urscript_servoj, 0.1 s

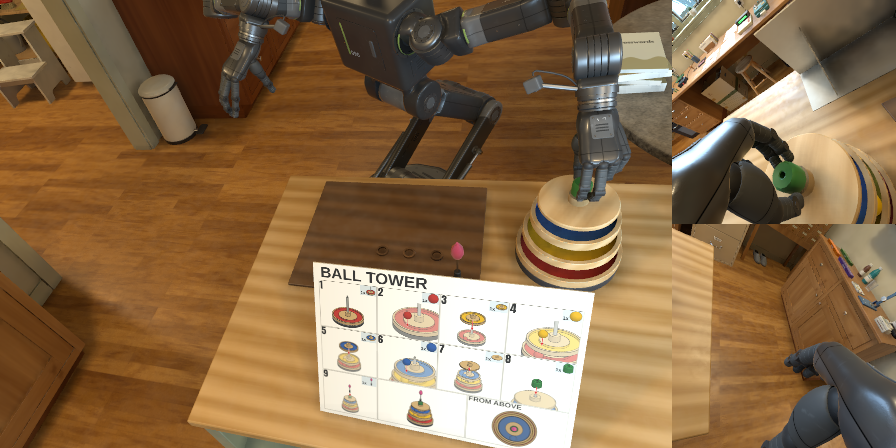R joints 123 12 -81 92 77 -97 79, 501 37 262, 0 0 -100, 100 0 0, 96, tips 15 -12 123, 21 106 124, 4 106 125, -13 107 122, -28 104 102. L joints 61 123 -52 82 101 -60 13, 260 751 206, -1 0 -100, -71 -70 1, 34, tips 15 -22 124, 24 -71 126, 6 -71 125, -9 -40 58, -22 -40 53. Torso joints 180. Base. Camera 933 1018 885, -34 -60 -73, -74 65 -19
servoj([2.1507, 0.2078, -1.4061, 1.6123, 1.3482, -1.6932, 1.3728]) # right
rq_move(0) # right
set_thumb([0.015, -0.012, 0.123]) # right
set_index([0.021, 0.106, 0.124]) # right
set_middle([0.004, 0.106, 0.125]) # right
set_ring([-0.013, 0.107, 0.122]) # right
set_little([-0.028, 0.104, 0.102]) # right
servoj([1.0581, 2.1529, -0.9124, 1.4356, 1.7705, -1.0513, 0.2284]) # left
rq_move(164) # left
set_thumb([0.015, -0.022, 0.124]) # left
set_index([0.024, -0.071, 0.126]) # left
set_middle([0.006, -0.071, 0.125]) # left
set_ring([-0.009, -0.040, 0.058]) # left
set_little([-0.022, -0.040, 0.053]) # left
set_torso([0.180])
set_base([0.000, 0.000, 0.0000])

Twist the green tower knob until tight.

servoj([2.1514, 0.2063, -1.4058, 1.6110, 1.3480, -1.6931, 1.3728]) # right
servoj([0.8265, 2.2094, -0.8326, 1.5188, 1.5969, -1.0787, 0.8446]) # left
rq_move(162) # left
set_thumb([0.014, -0.022, 0.124]) # left
set_index([0.024, -0.072, 0.126]) # left
set_middle([0.006, -0.072, 0.125]) # left
set_ring([-0.009, -0.041, 0.062]) # left
set_little([-0.021, -0.039, 0.058]) # left
set_base([0.000, 0.000, 0.0004])
